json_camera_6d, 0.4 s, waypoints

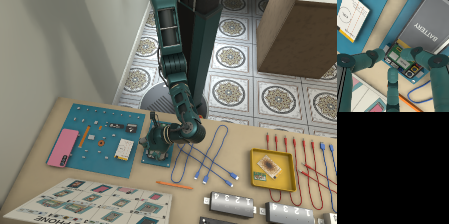R -61 144 833, -30 44 84, 94 26 20, 30, tips 0 -23 152, 20 11 153, -20 12 152. Base. Camera 860, -1 -48 -88
{"arm": {"position": [-0.061, 0.144, 0.833], "rotation": [0.131, -0.858, 0.497, 0.944, 0.262, 0.203], "gripper": 0.030, "thumb": [0.000, -0.023, 0.152], "index": [0.020, 0.011, 0.153], "middle": [-0.020, 0.012, 0.152]}, "base": [0.000, 0.000, 0.000]}

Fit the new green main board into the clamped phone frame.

{"arm": {"position": [-0.059, 0.145, 0.834], "rotation": [0.079, -0.867, 0.493, 0.958, 0.203, 0.202], "gripper": 0.018, "thumb": [0.000, -0.017, 0.152], "index": [0.015, 0.008, 0.153], "middle": [-0.016, 0.008, 0.152]}, "base": [0.000, 0.000, 0.000]}
